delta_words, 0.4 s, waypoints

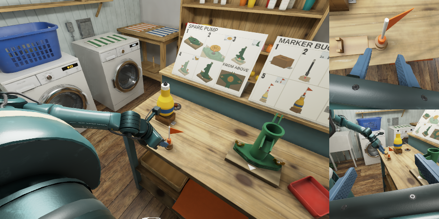R 369 286 -35, -63 7 77, 76 -16 63, 110. L -13 506 406, 45 82 35, 58 3 -81, 46. Base. Head 36 40. Camera 601, 0 64 77, 100 0 0

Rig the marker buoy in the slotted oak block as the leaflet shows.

R right 0 L left 6 down 26 ccw 6 tipright 2 B500500500
